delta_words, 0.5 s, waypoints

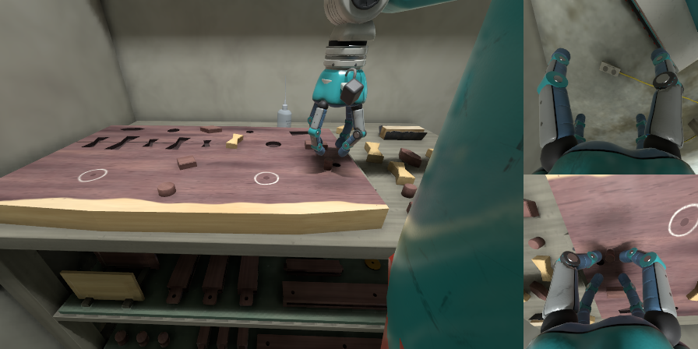R 126 150 365, 1 100 1, -58 0 81, 38, tips 0 -26 123, 25 0 123, 0 26 123, -26 0 123. L -205 661 -405, 0 100 0, 62 0 79, 126, tips 0 73 123, 73 0 123, 0 -73 123, -73 0 123. Base. Head -52 30. Camera 1039, 0 50 86, 100 0 0

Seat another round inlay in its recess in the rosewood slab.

R down 12 near 1 tipaway 1 close 2t500503500i498500500m500497500r502500500 L up 1 tipaway 0 B501500501 E503501
